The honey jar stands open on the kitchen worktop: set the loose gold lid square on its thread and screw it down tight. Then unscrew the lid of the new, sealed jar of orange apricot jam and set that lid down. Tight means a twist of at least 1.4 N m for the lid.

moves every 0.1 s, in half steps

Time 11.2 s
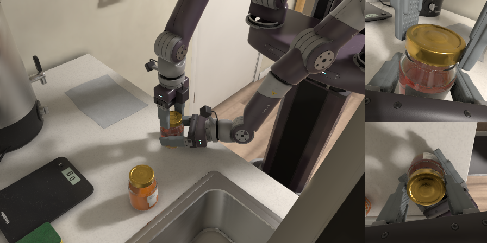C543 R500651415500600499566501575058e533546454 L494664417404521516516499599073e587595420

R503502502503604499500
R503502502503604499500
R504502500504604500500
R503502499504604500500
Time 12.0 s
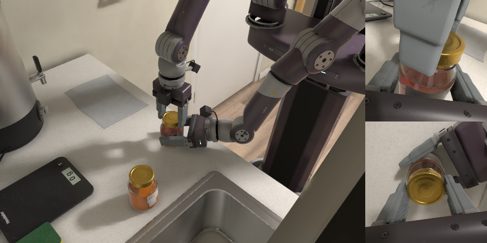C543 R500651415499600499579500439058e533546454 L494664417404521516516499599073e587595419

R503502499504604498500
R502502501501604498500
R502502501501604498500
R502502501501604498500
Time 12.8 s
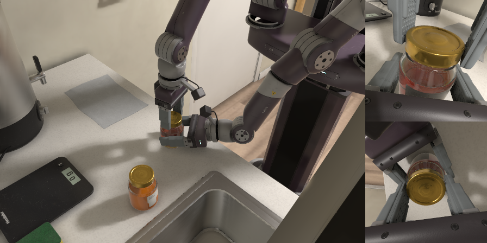C543 R499651415499600500444499417058e533547454 L494664417404521516516499599073e587595420

R502502501501604498500
R502502501501604498500
R502502501500604500500
R502502501500596500500
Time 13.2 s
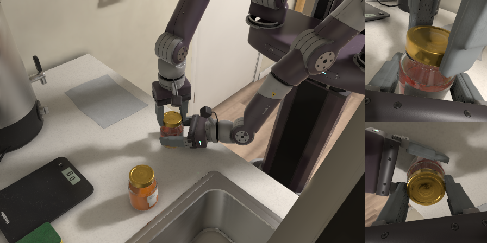C543 R499651415499600500404499473058e533547454 L495664417404521519519499598072e587595419

R502502501501584498500
R503502499501568498500
R504502498500554500500
R503502499500538500500 L498500496
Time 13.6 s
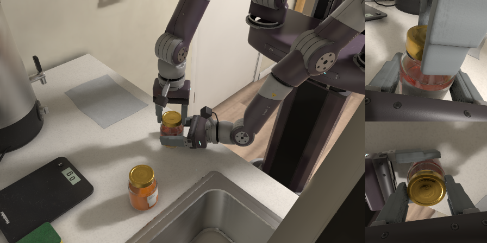C543 R500651415499600501400499509058e533547453 L495664417405521521521500598072e587595418

hold
hold
R503502502498516499521
hold
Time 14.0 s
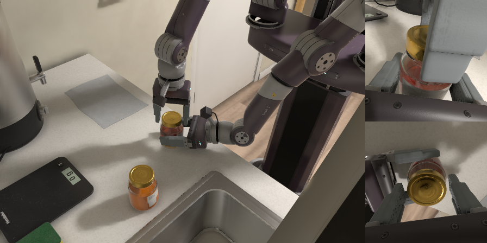C543 R500652415500600500401500513079e533547453 L494664417404521518518500598071e587595418

hold
hold
hold
hold
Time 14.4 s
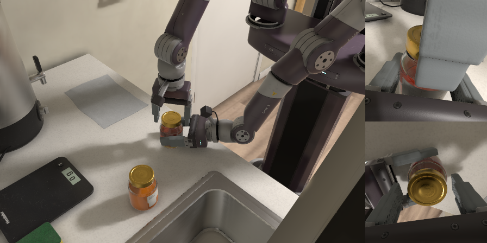C543 R500652415500600500401500517079e533547454 L494664417404521516516500599071e587595419

R502494501 L500498500
R502480501 L498490487
R507460500 L497480470
R520438494500498500500 L506476443499496502500
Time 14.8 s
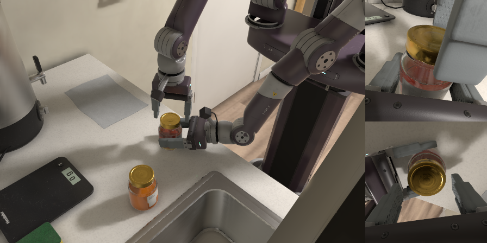C543 R500646415500600500401500517079e534545455 L493662412404521516516500599071e587594418

R538428488502496501500 L516482423500490500500
R558430481503496499500 L498488419500486500500
R569444479501496498500 L465492430499482502500
R561462481500496500500 L434496458499480502500
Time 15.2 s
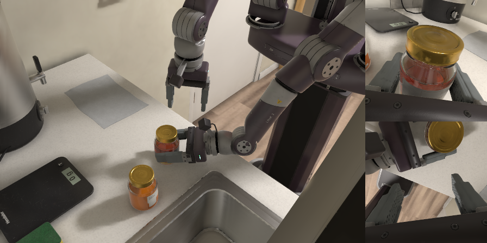C543 R512633410500600500401500514079e543536456 L490661397402521506506500600071e587595412

R546476486 L417500482500482500500
R525488494 L426504499
L444508503500494500500
L468510502
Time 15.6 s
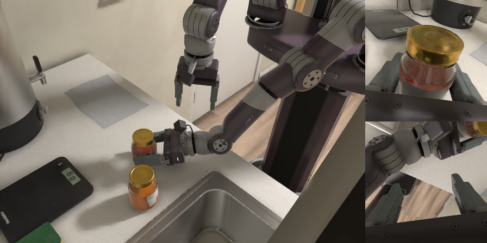C543 R516631409499600500401499513079e547533456 L476663396402521499499500600071e581605414

L485510502
hold
hold
R502500501
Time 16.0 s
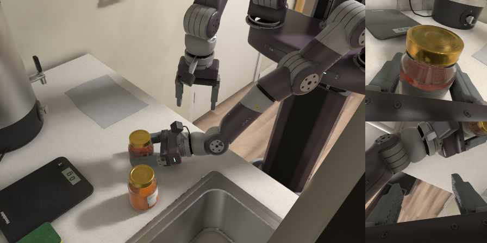C543 R516631409500600500401500513079e547533456 L474664395402521499498500600071e580608415

hold
hold
hold
L502504504500500500518
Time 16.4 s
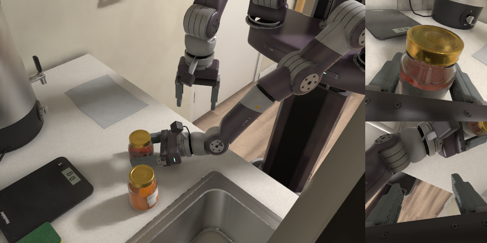C543 R516631409500600500401500513079e546533456 L474664395402521499499500600071e580608415

hold
hold
hold
L513492501
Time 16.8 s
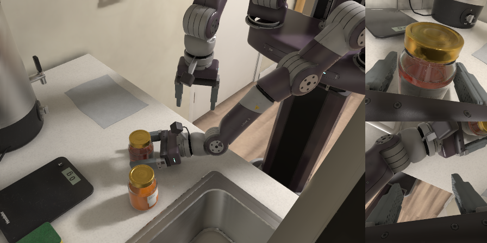C543 R516631409500600500401500513079e546533456 L474665396402521499499500600089e580608415

L531486500
L553476497
L577466493500496500500
L582460468500488500500
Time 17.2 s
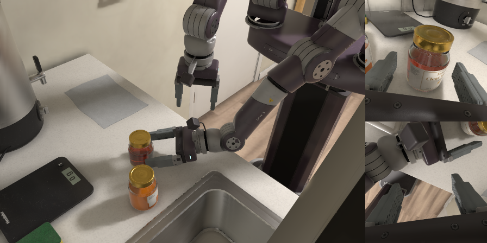C543 R516631409500600500401500513079e546533456 L486660394402522496496500600089e585598414

L570460435500478500500
L552464407499472502500
L533470396499472502500
L520476405500478500500
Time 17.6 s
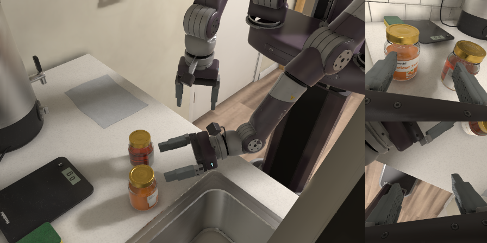C543 R516631409500600500401500513079e546534456 L496653375405521478478500598089e591589410

L512482426500486500500
L509488454500492500500
L507494481
hold
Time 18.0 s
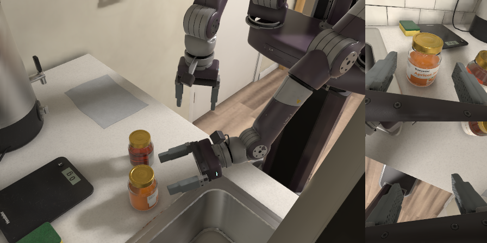C543 R516631409500600500401500513079e546533456 L497652367406521474473500596089e592588406

hold
hold
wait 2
L501496503
hold
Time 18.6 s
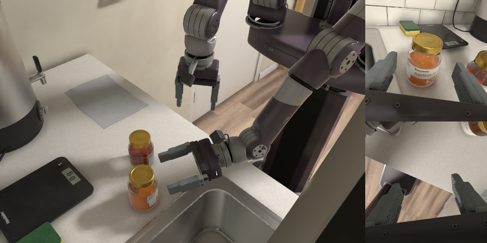C543 R516631409500600500401500513079e546533456 L497651367406521474473500596089e592588407

hold
hold
L489508498
L477518495
L461530491
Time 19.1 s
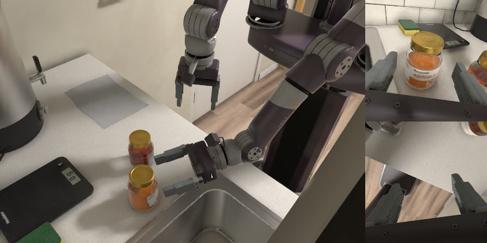C543 R516631409500600500401500513079e546533456 L493654366406521474473500596089e590592406

L451538484
L445538483
L448530485
L460520490
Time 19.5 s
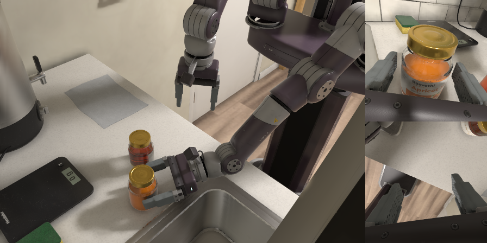C543 R516631409500600500401500513079e547533456 L481662363406521474474500596089e585606405

L473512495
L488502497
hold
hold
hold
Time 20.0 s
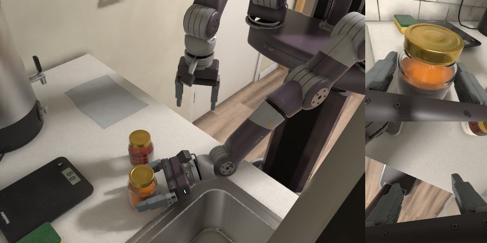C543 R516631409500600500401500513079e547533456 L478663362406521474473500596089e583611405

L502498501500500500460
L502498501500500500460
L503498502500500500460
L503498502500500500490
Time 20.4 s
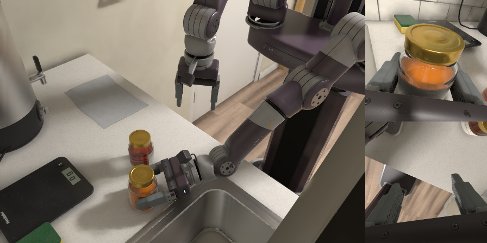C543 R516631409500600500401500513079e547533456 L478663362406521474473500596074e583611405

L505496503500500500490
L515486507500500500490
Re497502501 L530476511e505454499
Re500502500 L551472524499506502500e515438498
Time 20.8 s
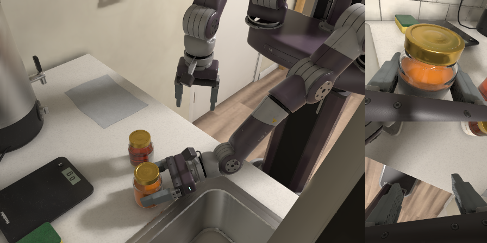C543 R516631409500600500401500513079e547533456 L483661363406522474474500596074e584606405

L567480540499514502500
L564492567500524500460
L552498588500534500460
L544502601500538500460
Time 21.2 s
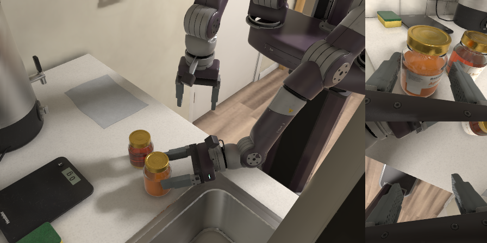C543 R516631409500600500401500513079e547534456 L495659378403521492492500600078e589595405

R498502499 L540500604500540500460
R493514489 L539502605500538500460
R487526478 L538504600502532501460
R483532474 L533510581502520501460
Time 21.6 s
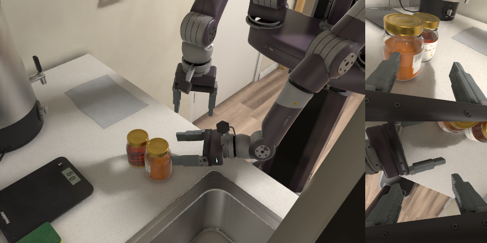C543 R514635405500600501401500513079e545537454 L504660398403521514514500599081e592590408

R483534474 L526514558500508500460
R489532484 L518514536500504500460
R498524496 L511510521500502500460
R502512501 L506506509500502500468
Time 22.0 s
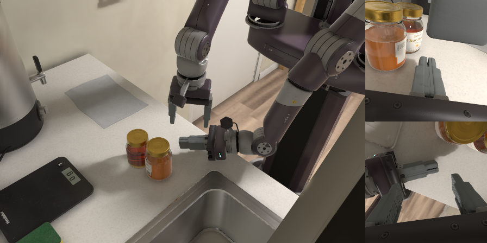C543 R512642403500600501401500513079e542543450 L507663404404521516516500599000e593590411

hold
hold
R502498501500480500500 L502498501500500500540
R502498501500458500500 L502498501500500500540
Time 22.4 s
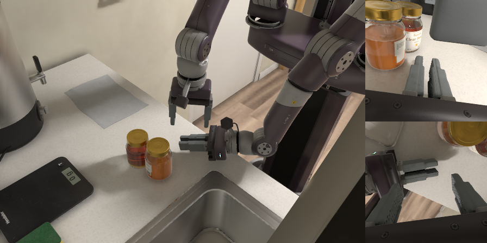C543 R512642402500600500400500504079e542543450 L507663404404521516517500599028e593591411

R502498501500428500500 L502498501500500500540
R502498501498404499500 L501498498500500500540
R502498501498394499500 L501496482500502500537
R501498503500392500500 L503494460500504500500
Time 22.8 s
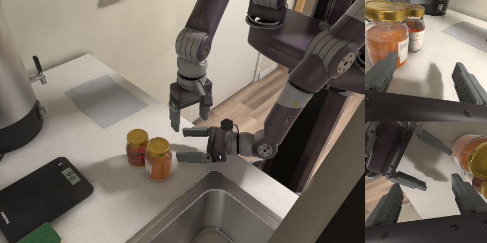C543 R512642402500600500415500447079e542543450 L507663403404521517517500599090e593591410

R502498501500390500500 L504494435500508500500
R502498501499390497500 L499492420500512500500
R502498501499392497500 L475494429500510500500
R502498501500392500500 L447496449500506500500
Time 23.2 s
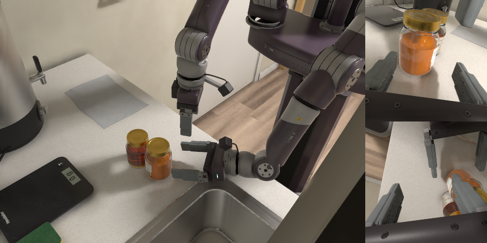C543 R512642402500600500478500402079e542543450 L505662388405521524524500597090e593595400

R502498504500390500500 L423500484
R502498504498396499500 L418500511
R501498503498416499500 L433500522
R501498503500442500500 L455498517
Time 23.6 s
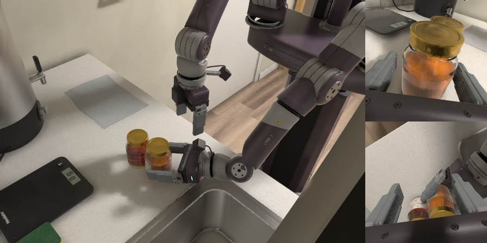C543 R512642402500600499553499415079e542543450 L488663387406521525526500597090e587604400

R503498502500468500500 L478498510
hold
hold
L501496503
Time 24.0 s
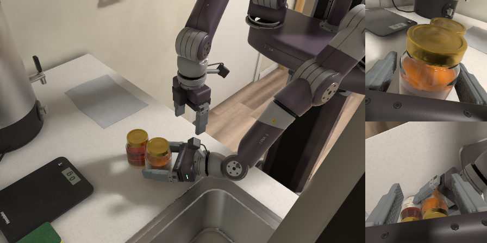C543 R512642402500600499561499421079e542543450 L486663388405521525525500597090e586605401

hold
hold
R501500503
hold
hold
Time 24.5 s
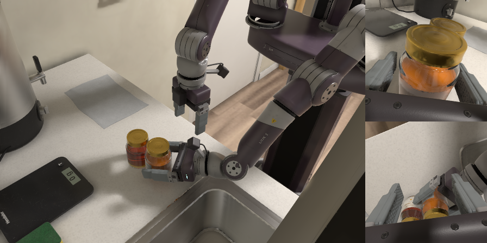C543 R512642403500600499561499421079e542543450 L486663388405521525525500597090e585605402

hold
L502498501499500502460
L502498501499500502460
L502498501500500500460
hold
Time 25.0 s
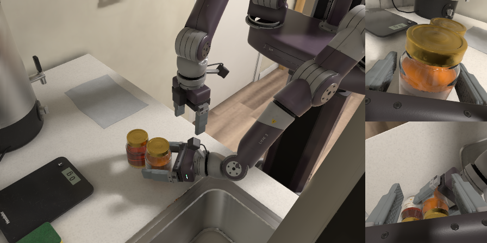C543 R512642403500600499561499421079e542543450 L486663388405521525525500597090e585606402

hold
L503496502500500500460
L503496502500500500490
L503496502500500500490
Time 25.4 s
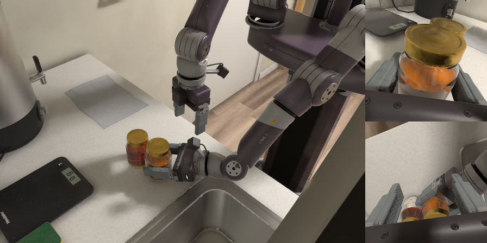C543 R512642403500600499561499421079e542543450 L486663388405521524525500597075e585606402

L502496501500500500490
hold
L510490499
L524480496
L543474498500498500500
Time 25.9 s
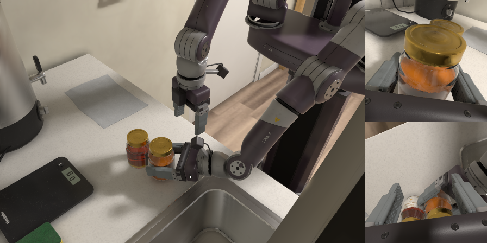C543 R512642403500600499561499421079e542543450 L489661387405521524525500597075e586603401

L569478507500494500500
R503490502 L572486532499492502500
R503480502502500501500 L557494565501492503500
R503486502 L538502579502492501500
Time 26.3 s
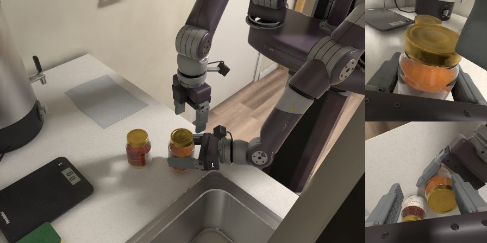C543 R512640402500600500561500421079e543542451 L502660396404521518518500598075e592592405

R501508503500500500500 L529510571
R501528503 L522514548500498500500
R500538500 L517514526
R503538499 L511508513
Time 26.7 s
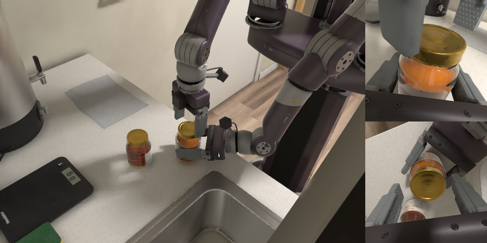C543 R512646403500600500561500421079e542545449 L506663404404521516516500599075e593591411

R503530502 L506502506
R503516502
hold
R502500501
hold
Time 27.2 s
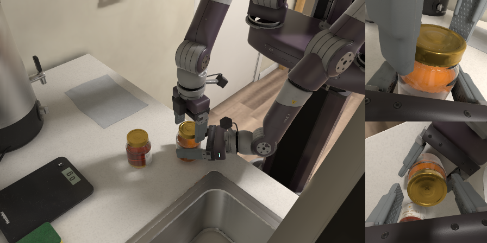C543 R512650403500600500561500421079e541548448 L506663404404521516516500599075e593591411

hold
R502498501500500500460 L503500502500500500511
R502498501500500500460
R502498501500500500460
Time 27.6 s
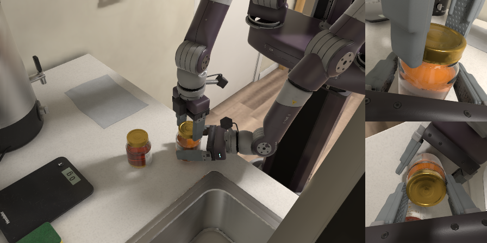C543 R512650403500600500561500421060e541548448 L507663404404521516516500599086e593591411

R502498501500500500490
R502498501500510500490
R502498501500530500490
R502498501500556500500
R502498501500584500500
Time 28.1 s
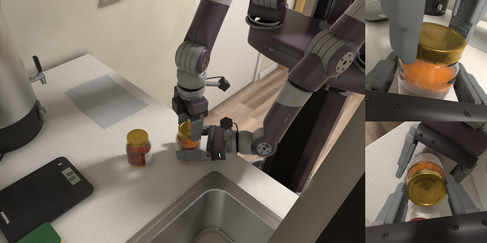C543 R512650402500600500542500409060e541548448 L506663404404521516516500599086e593591411

R502498501500602500500
R502498501499608502500
R502498501501610503500
R502498501502610501500
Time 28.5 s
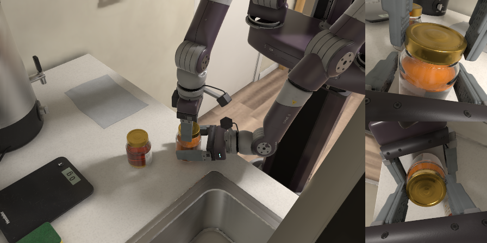C543 R512650402500600500477500403060e541548448 L506663404404521516516500599086e593591411

R500498500502608501500
R500498500501608503500
R499498502501610503500
R499498502501608503500 L501498503
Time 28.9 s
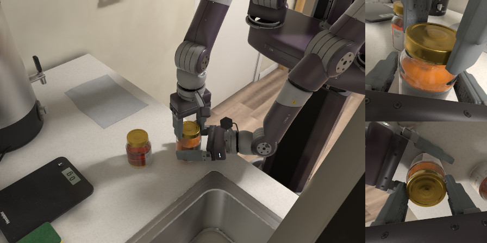C543 R512650402500600500409500458060e541548448 L507663404404521516516500599086e593591411

R499498502502596501500
R500498500502572501500
R501498503502544501500
R501498503
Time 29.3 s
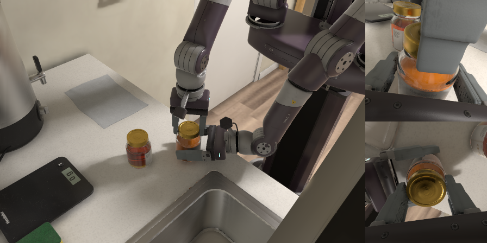C543 R512649402500600500401500512060e541548448 L506663405404521516516500599086e593591411

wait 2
L502498501500500500460
L502498501500500500460
L502498501500500500460
hold
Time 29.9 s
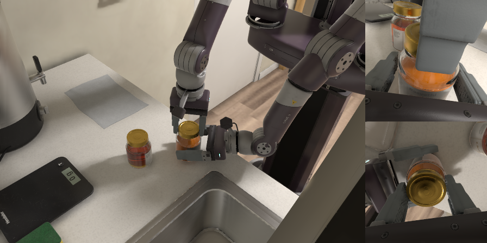C543 R512649402501600500401501513060e541549448 L506663405404521516516500599086e593591411

hold
L500498500500500500460
L500498500500500500490
L502498501500500500490
R502498504502494501500 L502498501500500500490
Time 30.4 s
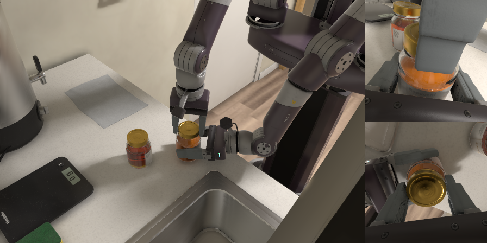C543 R512650402500600500401501513060e541549448 L506663405404521516516500599074e593591411

R503498502502482501500
R502498504500462500500
R502498504500440500500
R502498504502418501500
